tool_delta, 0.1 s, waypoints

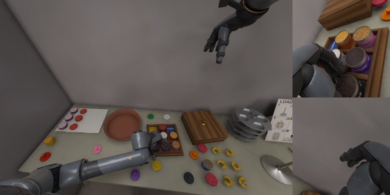R 259 147 412, 0 100 0, 14 0 99, 96, tips 17 -13 122, 29 106 123, 6 107 125, -18 107 121. L 54 657 288, 0 100 0, -70 0 -72, 54, tips 17 -11 123, 27 -82 125, 6 -82 124, -13 -40 66. Base. Camera 725, 0 67 74, 100 0 0

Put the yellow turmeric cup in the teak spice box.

R500500501 L493507479500500500503t500503500i500498500m500497500r500500500 B500500500
